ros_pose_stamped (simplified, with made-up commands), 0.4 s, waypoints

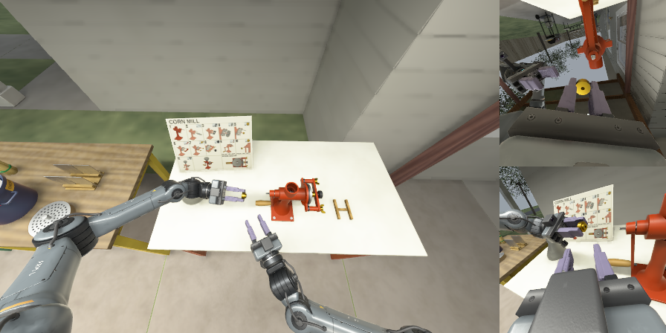R 381 34 197, 79 61 -9, 60 -80 -6, 41. L 466 102 210, 6 -100 5, 91 7 41, 26. Base. Camera 227 15 831, 52 12 -85, 22 -98 0
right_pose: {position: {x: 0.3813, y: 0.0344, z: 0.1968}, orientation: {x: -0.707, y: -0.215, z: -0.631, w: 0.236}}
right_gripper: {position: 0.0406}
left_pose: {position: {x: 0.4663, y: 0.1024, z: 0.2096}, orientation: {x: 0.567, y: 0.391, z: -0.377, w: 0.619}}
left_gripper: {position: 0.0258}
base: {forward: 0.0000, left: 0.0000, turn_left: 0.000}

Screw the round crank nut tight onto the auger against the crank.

right_pose: {position: {x: 0.4208, y: -0.0042, z: 0.1569}, orientation: {x: -0.729, y: -0.131, z: -0.658, w: 0.135}}
left_pose: {position: {x: 0.4917, y: 0.0568, z: 0.1909}, orientation: {x: 0.527, y: 0.470, z: -0.364, w: 0.608}}
left_gripper: {position: 0.0005}
base: {forward: 0.0000, left: 0.0001, turn_left: 0.000}
